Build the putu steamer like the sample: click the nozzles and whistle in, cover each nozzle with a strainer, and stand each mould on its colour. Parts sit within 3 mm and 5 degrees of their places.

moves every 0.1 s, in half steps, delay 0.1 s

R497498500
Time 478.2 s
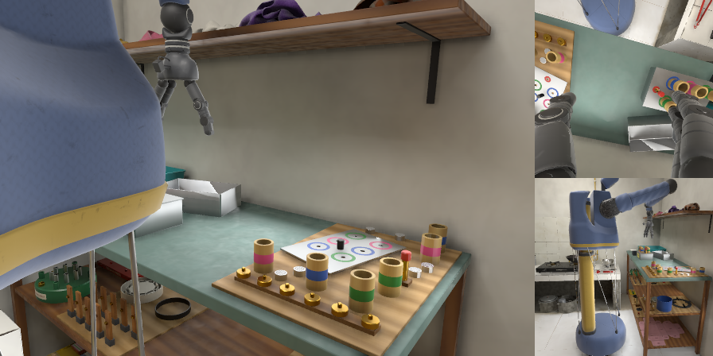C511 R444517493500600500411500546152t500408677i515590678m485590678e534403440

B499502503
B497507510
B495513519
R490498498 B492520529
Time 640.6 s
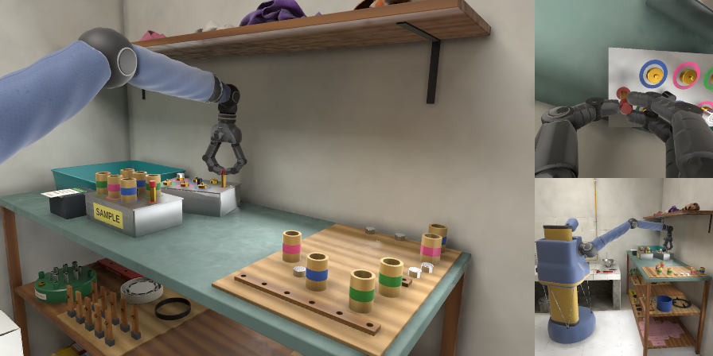C511 R463562571493600504406492534009t500483658i515514661m485515661e415480449

Rt500493500i500510499m500510499
Rt500495500m500509499
Ri500505499m500504499
Ri500501500
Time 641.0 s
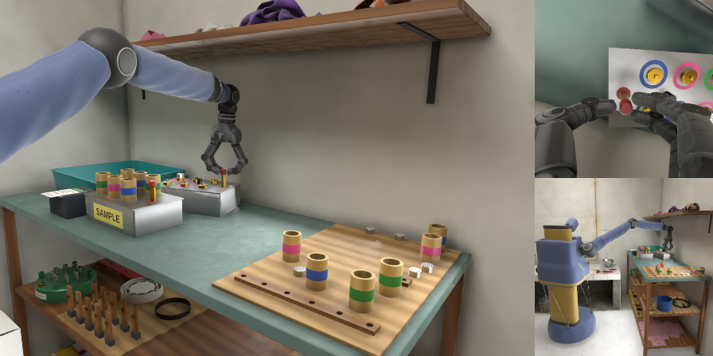C511 R463562571494600504406493534023t500476658i515522660m485523660e415480449

hold
Rm500499500
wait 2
R497494497
R497484497
R499472496
R499460496
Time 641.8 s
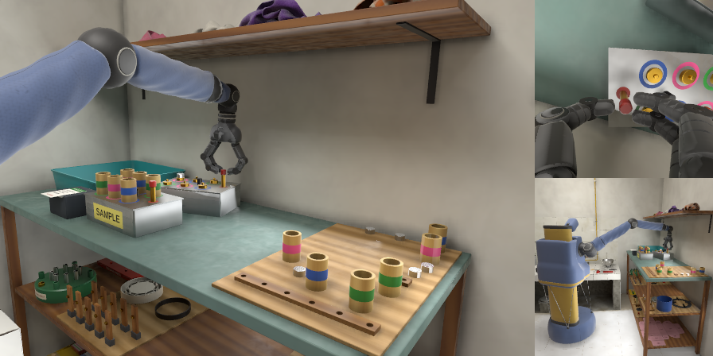C511 R463562571494600504406493534025t500475658i515523660m485523660e415480449

R497458489
R496466465500498500500
R498482438
R504500410499496499500
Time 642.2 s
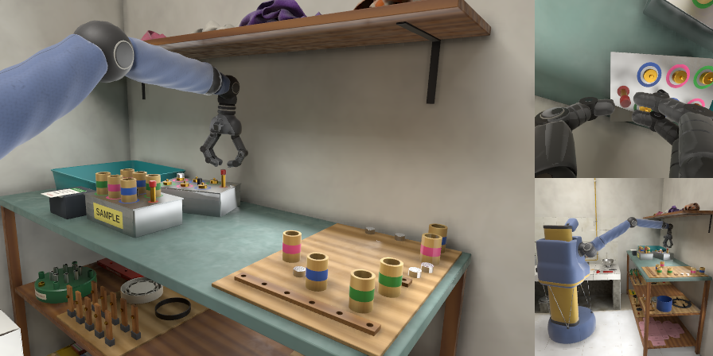C511 R463555568494600504406493533025t500475658i515523660m485523660e415475446

R512518394499494499500
R519528390499496499500
R527532390499496499500e536462437
R531530392497494497500e536470440
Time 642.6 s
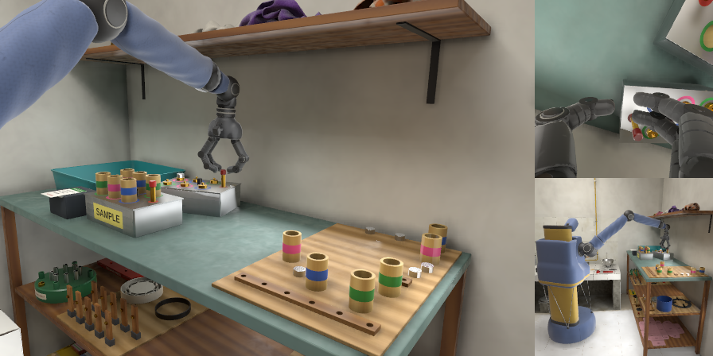C511 R466558548494600504405493531025t500475658i515523660m485523660e419459429

R536526393e532474444
R538524393497496497500e528474448
R540526395496494499500e526480452
R541526396e526484455
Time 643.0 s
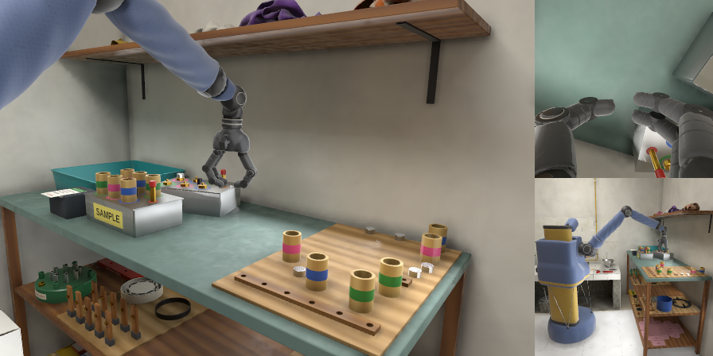C511 R473565525496600504404495527025t500475658i515523660m485523660e426450413

R545526397499496499500e523488455
R548522398499496499500e522488457
R548520398497494497500e525492457
R550512396e543498444
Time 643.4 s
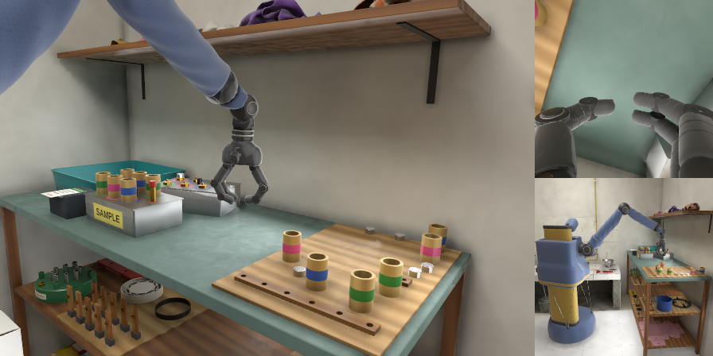C511 R483572504496600503403495524025t500475658i515523660m485523660e430445400

R551504398497496497500e561508430
R554496398499494499500e568514423
R555496396497494497500e568520423
R555494399497496497500e568524423
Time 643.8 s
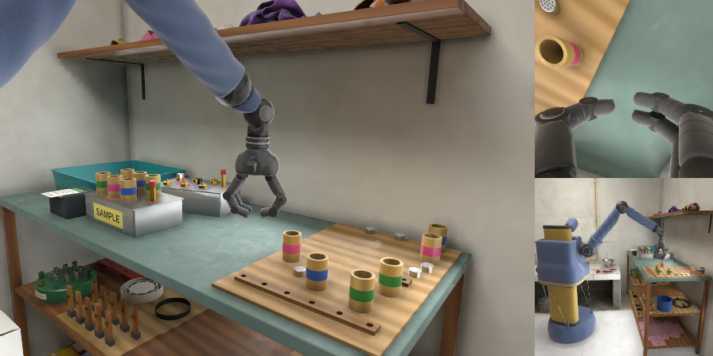C511 R494574482497600502402497520025t500475658i515523660m485523660e441444382

R555496399496496499500e562526426
R557496398496496499500e539516437
R557496400497496497500e513502454
R555494405497496497500
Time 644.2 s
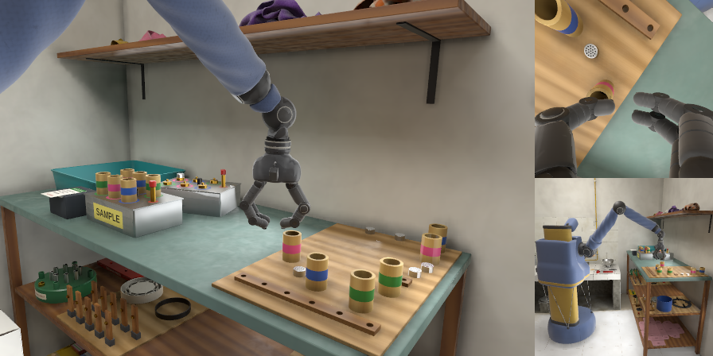C511 R506574460498600501401498517025t500475658i515523660m485523660e453447363

R549494413497496497500
R539496434497496497500
R525498457
R512498480
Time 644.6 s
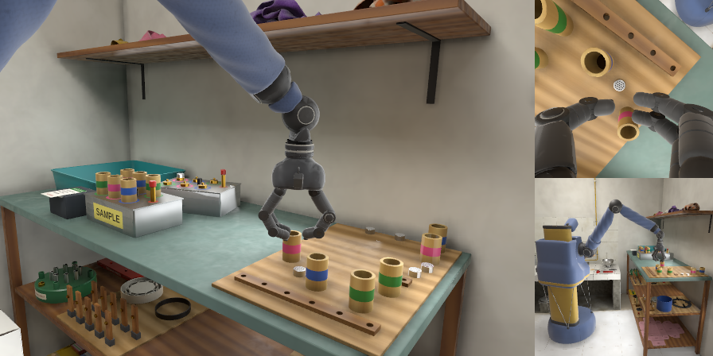C511 R517574442499600501401499514025t500475658i515523660m485523660e452445354

hold
hold
R497496500
hold
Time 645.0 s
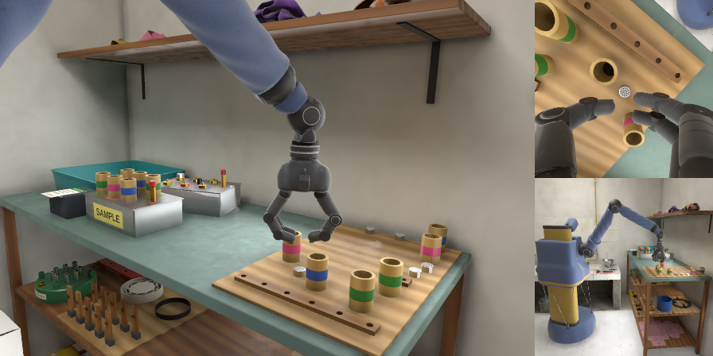C511 R519574440500600500401500514025t500475658i515523660m485523660e452444353

hold
R496498501
hold
hold
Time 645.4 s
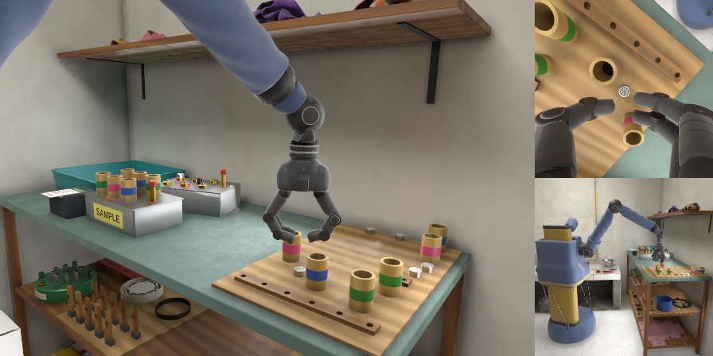C511 R518574440500600500401500514025t500475658i515523660m485523660e452444353

R499498499
R497510500
R497526500
R499546499
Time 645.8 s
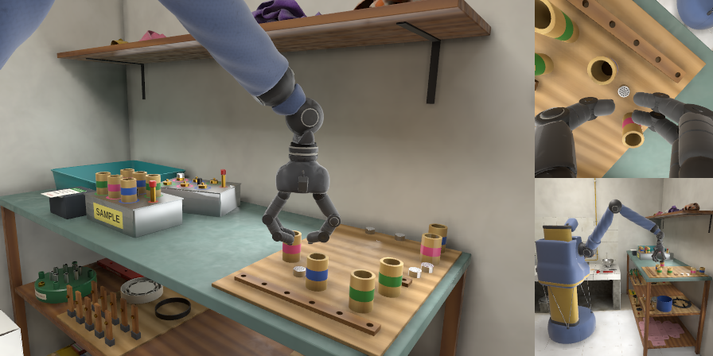C511 R518576441500600500401500514025t500475658i515523660m485523660e453445353

R499558499
R497556500
R499544499
R497526497
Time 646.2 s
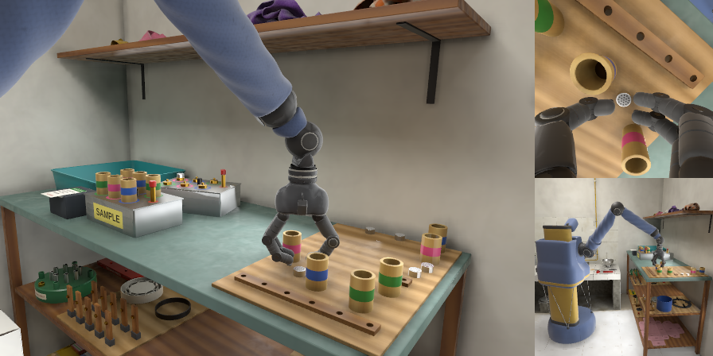C511 R518586441500600500401500514025t500475658i515523660m485523660e458450354

R499512499
hold
hold
Rt500504500i500496500m500496500
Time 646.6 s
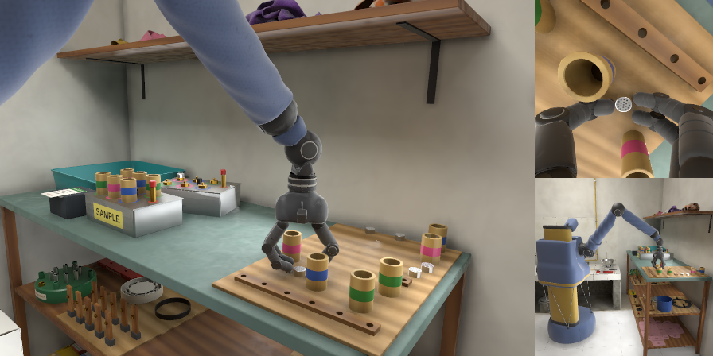C511 R518591441500600500401500514025t500475658i515523660m485523660e460452355

Rt500505500m500495500
R499498499i500495500
Rt500503500i500495500m500495500
Rt500503500i500496500m500495500
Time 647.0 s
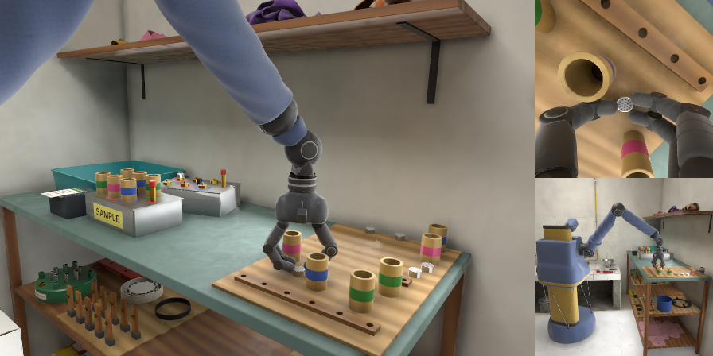C511 R518591441500600500401500514016t500480658i515519660m485519660e460452355

Rt500499500i500500499m500499500
Rt500501499i500499499m500499499
Rt500503497i500498498m500498498
Rt500502498i500499499
Rt500503499i500497500m500497499
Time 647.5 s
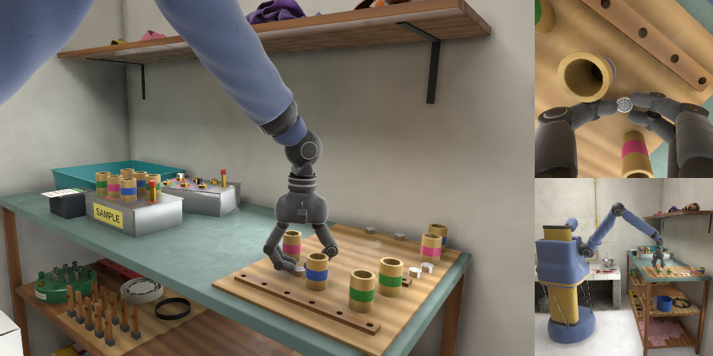C511 R518591441500600500401500514016t500479658i515518660m485518660e460452355

Rt500503499
hold
Rt500504498
hold
hold
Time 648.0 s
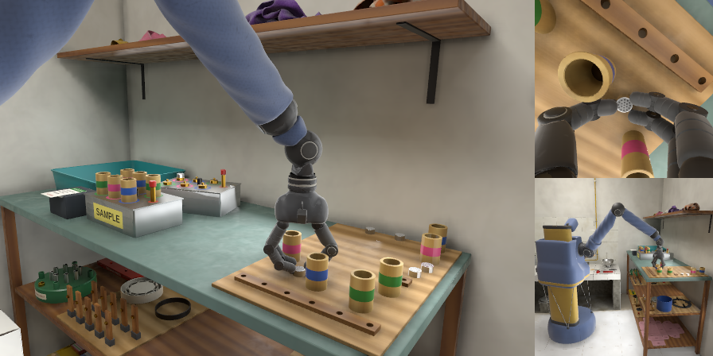C511 R518591441500600500401500514016t500479659i515517660m485518660e460452355

R499490499
R496478501t500503499i500498499
R486456514m500498499
R475436529t500502499
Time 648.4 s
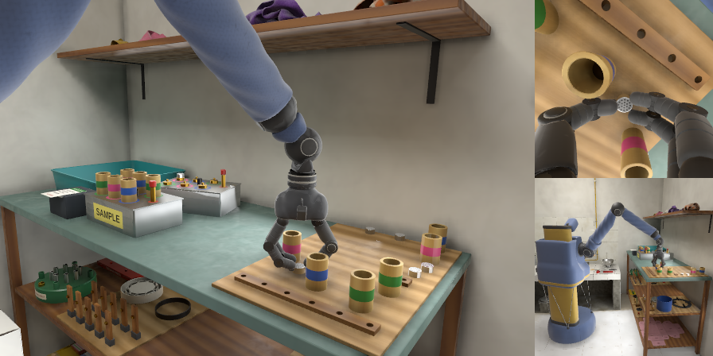C511 R518588441500600500401500514016t500479659i515518661m485518660e459451354

R462426547
R449430563i500499499e484490532
R439448575e517518529
R434464584e543544528
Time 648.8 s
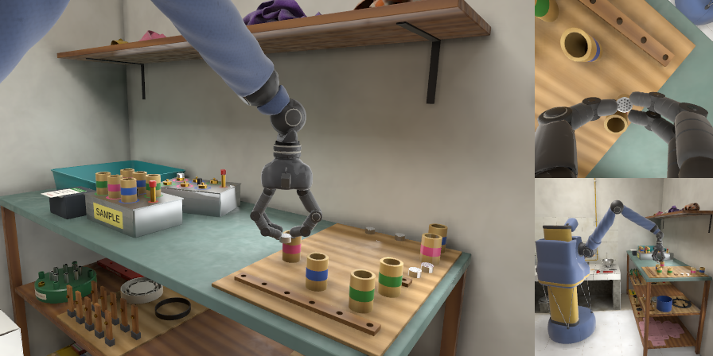C511 R509574452500600500401500514016t500479659i515518660m485518660e453446357

R434478587e556562538
R431482587e543554553
R429482588
R428480587
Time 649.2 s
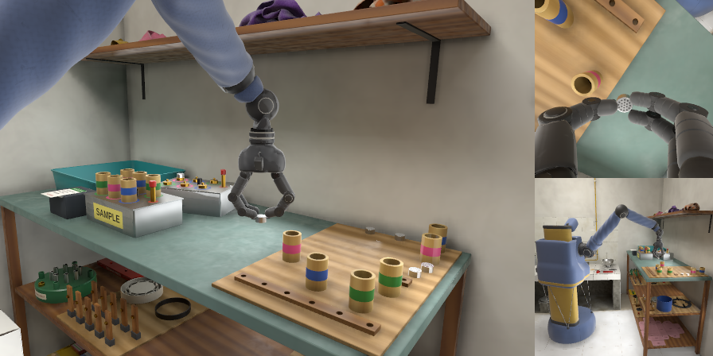C511 R495569471500600500401500514016t500479659i515518660m485518660e462455363

R426482588
R429484588
R434484587
R432482588
